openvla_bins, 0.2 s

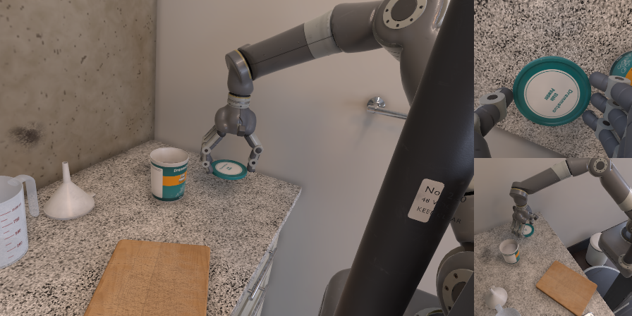R -23 16 895, -15 89 43, -98 -9 -15, 106, tips 0 -67 176, 30 56 177, 0 63 178, -30 56 178. Camera 494, 13 -90 -41

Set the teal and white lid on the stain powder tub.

127 97 113 131 128 128 153 128 128 128 128 128 128 128 128 128 128 128 128
